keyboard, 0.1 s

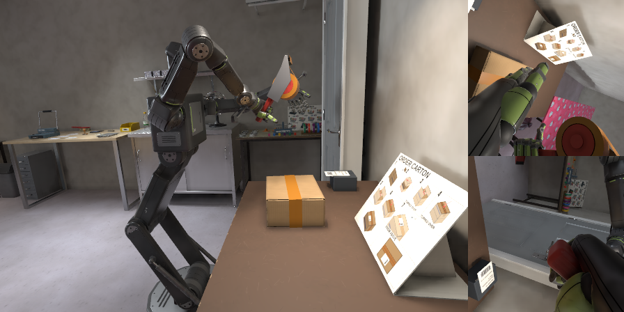R 173 157 1255, 81 58 3, -8 7 99, 62, tips 15 -36 106, 19 42 65, 5 40 65, -12 31 61, -22 28 59. L 288 27 1379, -35 -21 -91, -44 -82 36, 30, tips 58 -103 75, 27 -143 97, 4 -153 102, -17 -145 97, -40 -125 83. Base. Camera 528, -2 23 97, 100 7 0

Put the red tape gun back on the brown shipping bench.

R> z2 L> z48 thumb -6 35 15 index -2 5 3 middle 0 6 2 ring 2 3 2 little 3 1 0
